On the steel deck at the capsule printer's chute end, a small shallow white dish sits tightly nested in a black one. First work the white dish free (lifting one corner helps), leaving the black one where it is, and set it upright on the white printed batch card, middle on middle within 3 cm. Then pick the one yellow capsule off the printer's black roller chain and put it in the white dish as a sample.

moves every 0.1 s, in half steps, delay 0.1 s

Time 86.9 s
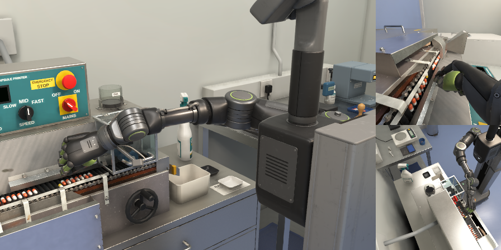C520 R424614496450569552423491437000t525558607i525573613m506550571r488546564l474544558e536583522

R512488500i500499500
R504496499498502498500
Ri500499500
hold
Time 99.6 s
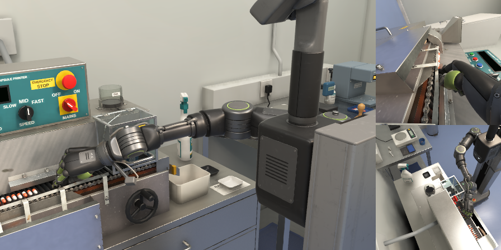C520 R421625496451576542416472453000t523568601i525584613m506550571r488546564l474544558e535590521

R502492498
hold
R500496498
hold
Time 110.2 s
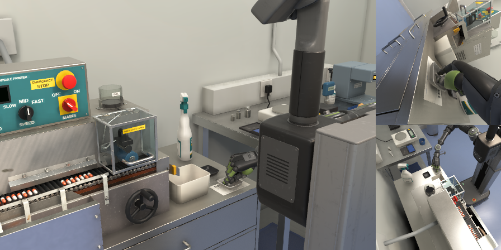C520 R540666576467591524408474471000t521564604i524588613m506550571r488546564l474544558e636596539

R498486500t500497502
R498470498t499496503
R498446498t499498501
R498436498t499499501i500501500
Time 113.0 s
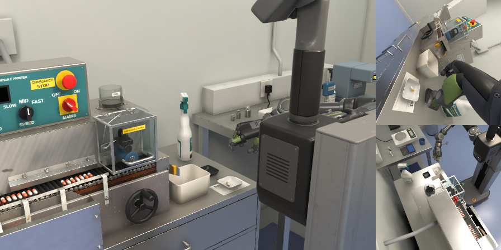C520 R544635571467591524408474471033t518518599i519583598m506550571r488546564l474544558e645588529

hold
hold
hold
hold
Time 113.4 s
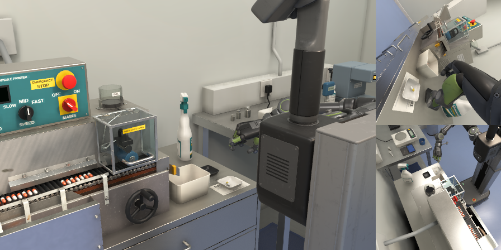C520 R544635571467591524408474471033t518518599i519583598m506550571r488546564l474544558e645588529

done
